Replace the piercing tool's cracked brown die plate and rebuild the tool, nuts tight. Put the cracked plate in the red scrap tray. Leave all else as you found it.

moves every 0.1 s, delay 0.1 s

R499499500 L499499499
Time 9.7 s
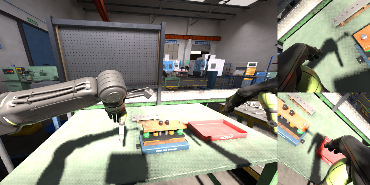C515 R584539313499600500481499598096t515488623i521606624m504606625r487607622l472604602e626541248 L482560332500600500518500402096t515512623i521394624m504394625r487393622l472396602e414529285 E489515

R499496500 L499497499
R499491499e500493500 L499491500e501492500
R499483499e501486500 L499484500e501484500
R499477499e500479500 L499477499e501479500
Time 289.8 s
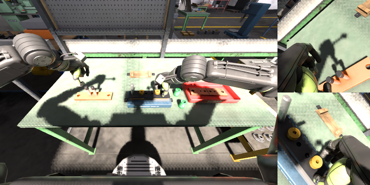C548 R528589333500600500464500593039t515519624i521573625m504574625r488575622l472577610e611545288 L434576340500600500500500400031t516484607i516421608m506457574r490459566l478461560e373547271 E500548

Rm500501500
R498499498
R480499491i500501500
R464499483
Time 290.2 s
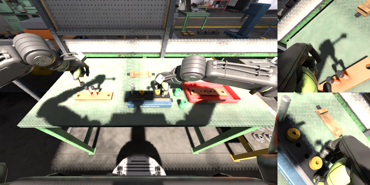C548 R527589333500600500464500593040t515519624i521574625m504575625r488575622l472577610e608544290 L434576340500600500499500400031t516484607i516421608m506457574r490459566l478461560e373547271 E500548

R474499479e482492515
R495498481e498495501
R511498489e510501492
R517499499e514503489
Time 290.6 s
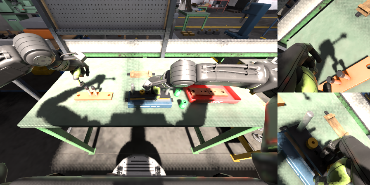C548 R519588325500600501463500593041t515519624i521575625m504575625r488579622l472577610e606543293 L434576340500600500499500400031t516484607i516421608m506457574r490459566l478461560e374547271 E500548

R520500505r500494499e515502487
R521501506r499492499
R521501506m499494499r500494499
R518500506m499492499r500499500
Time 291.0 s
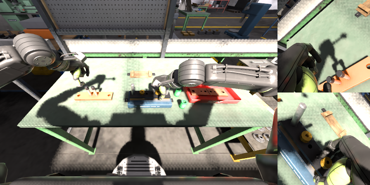C548 R526588327500600501463499593045t515519624i522578625m504580626r487575621l472577610e612544287 L434576340500600500499500400031t516484607i516421608m506457574r490459566l478461560e374547271 E500548

R511500511i499494500m500493499r500501500
R499500514i499492500m500499500
R477500503
R462499488i500499500m500502500r500501500
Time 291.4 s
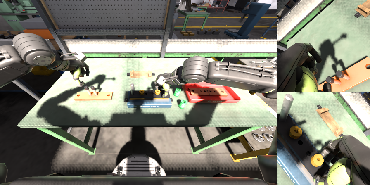C548 R527589332500600500464500593039t515519624i521574625m504573625r487575621l472577610e608544290 L434576340500600500499500400031t516484607i516421608m506457574r490459566l478461560e373547271 E500548

R474499479i500501500
R496498480e500495500
R512499490i500501500
R517499500r500498500
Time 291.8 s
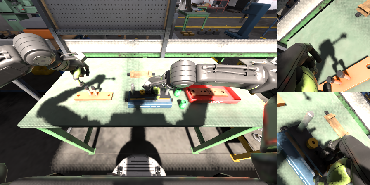C548 R519588325500600501463499593040t515519624i521574625m504575625r488580622l472577610e606543293 L434576340500600500499500400031t516484607i516421608m506457574r490459566l478461560e374547271 E500548

R519500505r500493499
R521500506r500492499
R521500505m500494500r500494499
R518500506m500492499r500499500
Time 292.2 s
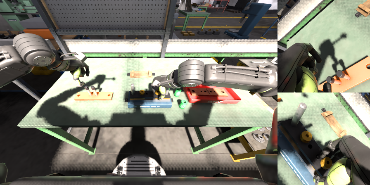C548 R526588328500600501463499593045t515519624i522578626m504580626r488574621l472577610e612544287 L434576340500600500499500400031t516484607i516421608m506457574r490459566l478461560e374547270 E500548

R511501511m500493499r500501500
R499501514i499492499m500498499r500502501
R477500503m500501500
R462499488i500499500r500501500e471494526
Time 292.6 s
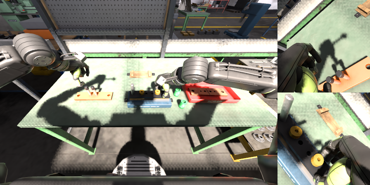C548 R527589332500600500464500593039t515519624i521574625m504573625r488575622l472577610e608545291 L434576340500600500499500400031t516484607i516421608m506457574r490459566l478461560e373547271 E500548

R474498480i500501500e483493515
R497498480m500501500e499497500
R512499489i500501500e511499491
R517500500
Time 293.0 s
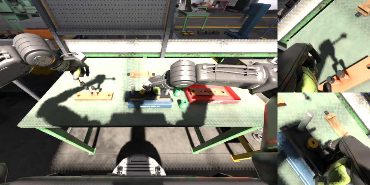C548 R519589325500600501463499593040t515519624i521574625m504574625r488580622l472577610e606543293 L434576340500600500499500400031t516484607i516421608m506457574r490459566l478461560e374547271 E500548

R519500505r500493500
R520500506r500492499
R521500506r500494499
R519500506m499492499r500499500
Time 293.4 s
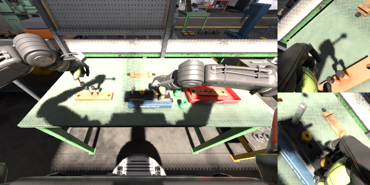C548 R526589328500600501463499593045t515519624i522577625m504580626r488574621l472577610e612544287 L434576340500600500499500400031t516484607i516421608m506457574r490459566l478461560e374547270 E500548

R511500511i499495500m500493499r500501500
R499500513i499492500m500498500r500502500
R477500503m500501500
R462499488i500499500
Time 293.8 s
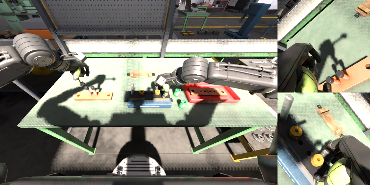C548 R527589332500600500464500593039t515519624i521574626m504573625r488575621l472577610e608544290 L434576340500600500499500400031t516484607i516421608m506457574r490459566l478461560e373547271 E500548

R474499480i500501500
R496499480
R512499490e510498491
R518499500e513499488
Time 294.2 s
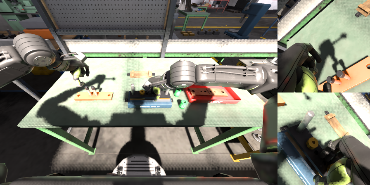C548 R519589325500600501463500593040t515519624i521574626m504574625r488579622l472577610e606543293 L434577340500600500499500400031t516484607i516421608m506457574r490459566l478461560e374547270 E500548

R520500505r499494500e515501487
R520500506r499492500
R521500505m499494499r500494500
R519500506m499492499r500499500
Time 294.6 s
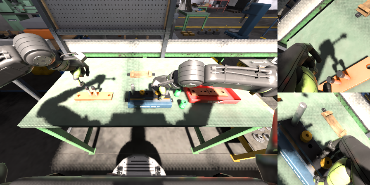C548 R526589327500600501463499593045t515519624i522577626m504580626r487574622l472577610e612544287 L434576340500600500499500400031t516484607i516421608m506457574r490459566l478461560e374547270 E500548

R511500511m500493499r500501500
R499500514i498492499m500498500r500502500
R477500503m500501500
R462499488i500499499
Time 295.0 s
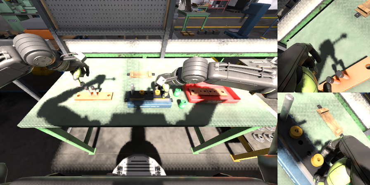C548 R527589332500600500464500593039t515519624i521574625m504573625r487575622l472577610e608544290 L434576340500600500499500400031t516484607i516421608m506457574r490459566l478461560e373547271 E500548

R474499480i501501500
R496499480
R511499489e511496491
R517499500e514497488
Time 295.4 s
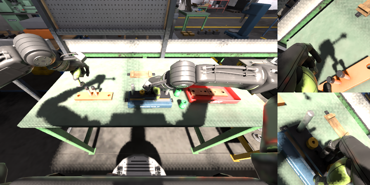C548 R519589325500600501463500593040t515519624i521574625m504574625r487579622l472577610e606543293 L434577340500600500499500400031t516484607i516421608m506457574r490459566l478461560e374547270 E500548

R520500505r500494499e515502487
R521500506m500499500r500492499
R521500506m500494499r500494499
R519500506m500492499r500499500
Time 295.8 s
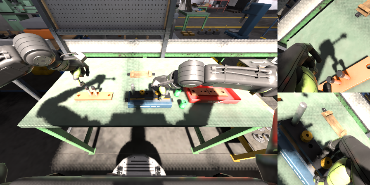C548 R526589327500600500463499593045t515519624i522577625m504581626r488574621l472577610e612544287 L434576340500600500499500400031t516484607i516421608m506457574r490459566l478461560e374547271 E500548

R512500512i498496500m500492499r500501500
R499500514i497492500m500498500r500502500
R477499503m500501500
R463499488i500499500
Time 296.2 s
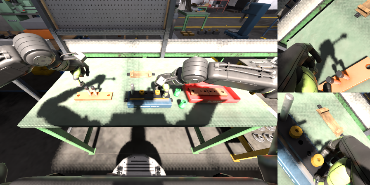C548 R527589332500600500464500593040t515519624i521574626m504573625r487575621l472577610e608544290 L434576340500600500499500400031t516484607i516421608m506457574r490459566l478461560e373547271 E500548

R474499480i501501500
R496499480
R511499489
R517499500e512499489
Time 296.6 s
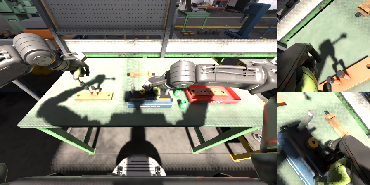C548 R519589325500600501463499593040t515519624i521574626m504574625r488579622l472577610e606544293 L434576340500600500499500400031t516484607i516421608m506457574r490459566l478461560e374547271 E500548

R520500505r500494500e514499487
R521500506r500492500
R523500507r500493500
R519500507m498492499r500498500
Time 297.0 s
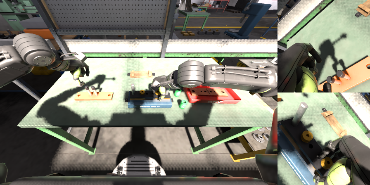C548 R526589327500600500463499593045t515519624i522577626m505581626r488575622l472577610e612544287 L434576340500600500499500400031t516484607i516421608m506457574r490459566l478461560e374547271 E500548

R512500512i498496499m499492499r500501500
R503500515i498493499m500498500
R498499510i499496499m500501500
R498499503i500499500r500501500
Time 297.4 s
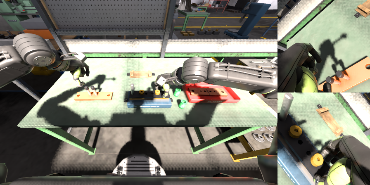C548 R528589333500600500464500593040t515519624i521574625m504573625r488575622l472577610e611545288 L434576340500600500499500400031t516484607i516421608m506457574r490459566l478461560e373547271 E500548

R500499500i500501500m500501500
hold
R498499498
R480499491
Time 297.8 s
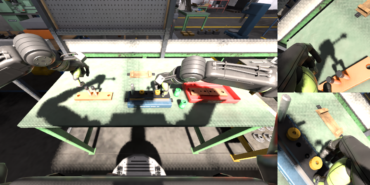C548 R528589333500600500464500593041t515519624i521575625m504575625r488575622l472577610e611545288 L434576340500600500499500400031t516484607i516421608m506457574r490459566l478461560e373547271 E500548

R464499483
R474499479e480494516
R495499480e498495501
R511499490
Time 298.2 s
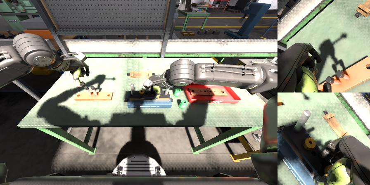C548 R518589326501600500464500593041t515519624i521575625m504575625r488575622l472577610e605543294 L434577340500600500499500400031t516484607i516421608m506457574r490459566l478461560e374547270 E500548

R517499500
R520499505r499494499
R521500506r499492499
R522500506r500493499
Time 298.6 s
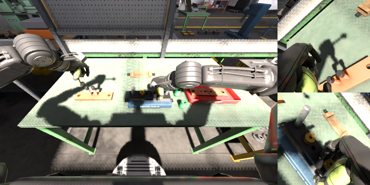C548 R524589327500600501463499593044t515519624i521575625m505581626r487577622l472577610e611544289 L434577340500600500499500400031t516484607i516421608m506457574r490459566l478461560e374547271 E500548

R519500506m499492498r500499500
R512500512i499495500m500492498r500501500
R501500514i499492500m500498500r500502500
R490500507m500501501
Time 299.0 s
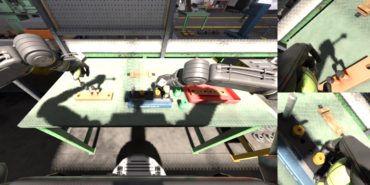C548 R529589331500600500464500593040t515519624i521576625m504573624r487574621l472577610e611545287 L434576340500600500499500400031t516484607i516421608m506457574r490459566l478461560e373547271 E500548

R485499498500497500500i500499500
R490499495500484500500i500501500
R498499497500469500500
R503499499500462500500e512504488
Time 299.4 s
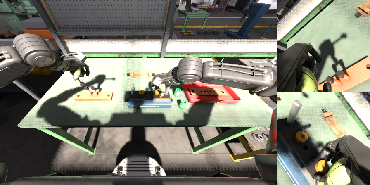C548 R524590331501600500449501586040t515519624i521574626m504574626r487575621l472577610e612546288 L434577340500600500500500400031t516484607i516421608m506457574r490459566l478461560e374547271 E500548

R502498500500464501500
R501498500501477501500
hold
hold
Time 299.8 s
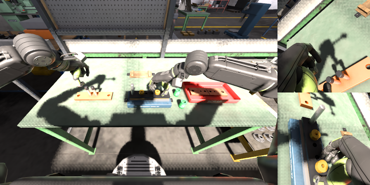C548 R524589331500600500418500557040t515519624i521575626m504574626r487575621l472577610e613547286 L434576340500600500499500400031t516484607i516421608m506457574r490459566l478461560e373547271 E500548

R500499499500500500500
hold
Rt500505500i500494500m500494500r500495500l500497499
hold
Rt500505500i500494500m500494500r500495500l500496500
